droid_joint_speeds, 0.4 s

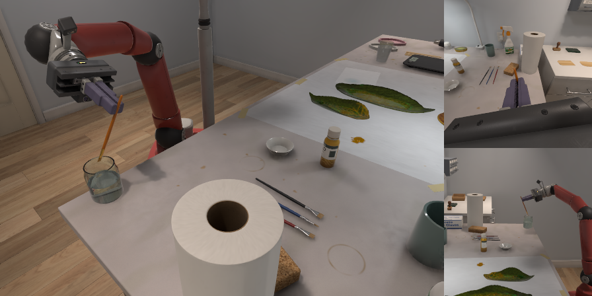R joints 9 8 -15 72 69 76 -88, 593 4 217, 63 70 -33, 77 -59 24, 4. Torso joints 186. Camera 1078 186 451, -82 2 -57, 3 100 -2

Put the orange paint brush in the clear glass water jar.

[0.06, -0.04, -0.01, 0.46, 0.13, -0.07, -0.46, 1.00, 0.000]
